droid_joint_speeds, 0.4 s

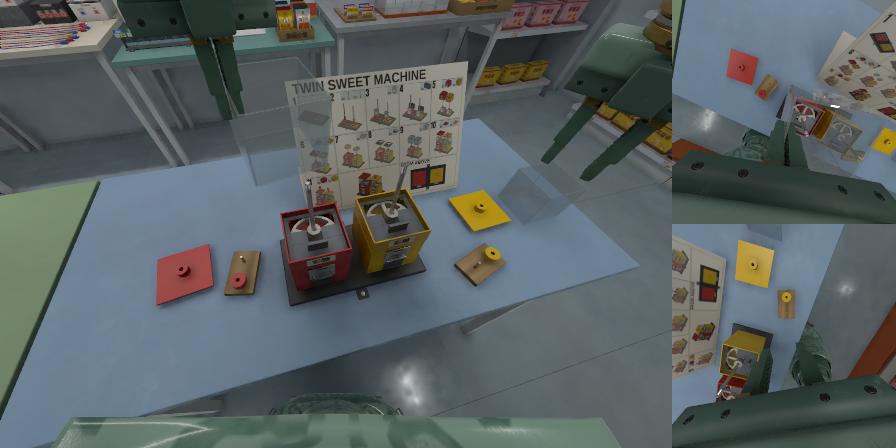R joints 148 61 -114 117 -103 117 58, 414 -289 303, 0 0 -100, -71 -71 0, 34. L joints 128 28 -83 101 -119 139 51, 441 117 358, 3 9 -100, 46 -89 -6, 3. Torso joints 254. Base. Head 0 54. Camera 175 0 499, 59 0 -81, 0 -100 0

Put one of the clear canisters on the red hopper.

[0.01, 0.00, 0.00, 0.00, 0.00, 0.00, 0.00, 0.69, -0.53, -0.08, 0.08, 0.53, -0.17, -0.34, 0.31, 1.00, -0.001, 0.000, 0.000, 0.000, 0.00, 0.00]
